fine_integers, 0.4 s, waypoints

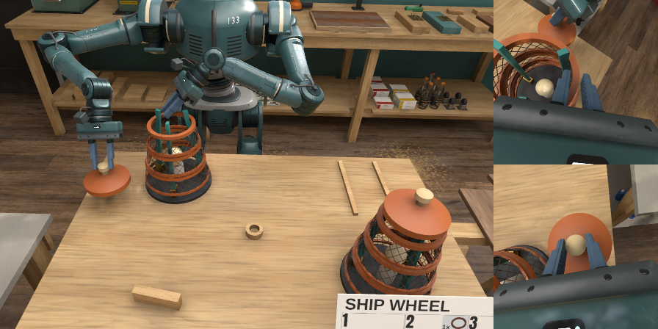R 528 -290 132, 52 5 -85, 10 -100 0, 31. L 384 -127 225, 28 -68 -68, -92 -38 1, 19. Base. Camera 1286 109 766, -77 1 -63, -1 100 2
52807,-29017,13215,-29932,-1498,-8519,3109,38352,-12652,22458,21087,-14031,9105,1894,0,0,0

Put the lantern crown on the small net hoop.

50912,-26531,23925,-29401,-3286,-8343,0,38082,-12113,23228,21096,-13914,9255,3030,1,-5,0
